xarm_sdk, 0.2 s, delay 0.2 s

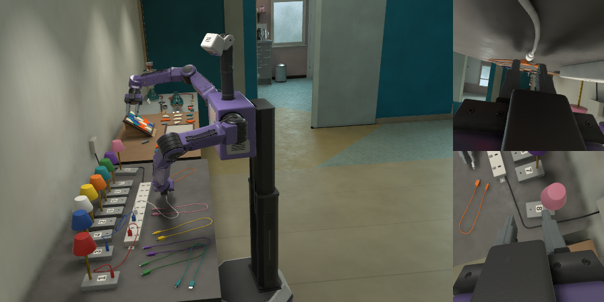R 534 -470 1152, 19 61 -77, 97 -24 5, 40. L 385 -57 853, -10 -81 -58, 99 -12 0, 26. Base. Camera 385 1820 1757, -16 -92 -36, -98 19 -4
right.set_servo_cartesian([534.5, -469.6, 1152.0, 176.4, -39.9, 78.6])
right.set_gripper_position(359)
left.set_servo_cartesian([384.9, -56.7, 853.0, -179.9, 54.8, 82.9])
left.set_gripper_position(233)
base.move(0.0, 0.0, 0.0)

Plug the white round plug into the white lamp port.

right.set_servo_cartesian([534.2, -469.2, 1152.2, 176.4, -39.9, 78.6])
left.set_servo_cartesian([384.6, -57.3, 839.6, -180.1, 54.8, 82.8])
base.move(0.2, 0.0, 0.0)
